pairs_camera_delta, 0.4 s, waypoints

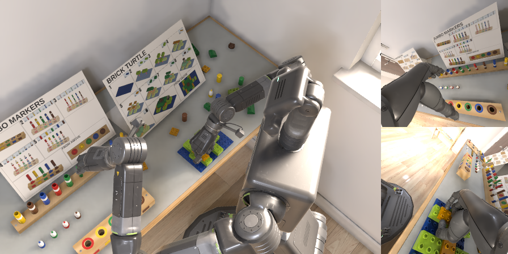R 49 116 1623, -3 55 83, -69 60 -41, 16, tips 18 25 107, 18 67 108, 6 45 63, -10 42 56, -22 42 51. L -253 121 1236, -4 53 85, 95 29 -14, 96, tips 15 12 123, 21 -106 124, 4 -106 125, -13 -107 122, -28 -104 102. Base. Camera 1455, 4 -53 -85

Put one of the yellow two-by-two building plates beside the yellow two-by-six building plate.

R: position x=+0 y=-1 z=-1 rotation rx=+0.0 ry=-0.1 rz=+0.0 grip=+2 thumb thumb_x=+0 thumb_y=-2 thumb_z=+0 index index_x=+0 index_y=+2 index_z=+0 middle middle_x=+0 middle_y=+0 middle_z=+0 ring ring_x=+0 ring_y=-1 ring_z=+1 little little_x=+0 little_y=+0 little_z=+0 | L: position x=+0 y=+0 z=+0 rotation rx=+0.1 ry=+0.0 rz=+0.0 | base forward=+0 left=+0 turn_left=+0.0
